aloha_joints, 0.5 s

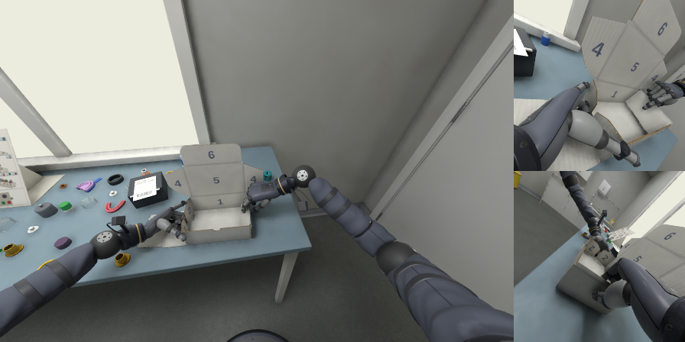R joints 40 29 -40 95 92 -68 -52, 498 -23 55, 2 38 -92, 1 92 38, 2, tips 14 39 125, 15 66 126, 6 47 64, -10 43 56, -22 42 51. L joints 18 63 -43 102 136 -25 -7, 486 182 35, -8 -92 -39, -100 8 0, 96, tips 47 27 113, 21 -139 102, 6 -45 74, -10 -40 66, -16 -44 98. Torso joints 631. Base. Camera 129 -10 552, 76 -8 -65, -10 -99 0
[0.320, 1.096, -0.744, 1.785, 2.365, -0.430, -0.128, 1.00, 0.047, 0.027, 0.113, 0.021, -0.139, 0.102, 0.006, -0.045, 0.074, -0.010, -0.040, 0.066, -0.016, -0.044, 0.098, 0.692, 0.498, -0.700, 1.650, 1.599, -1.184, -0.911, 0.02, 0.014, 0.039, 0.125, 0.015, 0.066, 0.126, 0.006, 0.047, 0.064, -0.010, 0.043, 0.056, -0.022, 0.042, 0.051, 0.631, 0.000, 0.000, 0.000]

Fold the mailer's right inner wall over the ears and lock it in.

[0.317, 1.081, -0.748, 1.762, 2.375, -0.442, -0.124, 1.00, 0.048, 0.027, 0.113, 0.022, -0.137, 0.104, 0.006, -0.045, 0.075, -0.010, -0.040, 0.066, -0.022, -0.044, 0.098, 0.744, 0.473, -0.776, 1.619, 1.498, -1.219, -0.832, 0.00, 0.017, 0.060, 0.117, 0.019, 0.043, 0.118, 0.007, 0.046, 0.063, -0.010, 0.042, 0.056, -0.021, 0.041, 0.052, 0.629, 0.000, 0.000, 0.000]
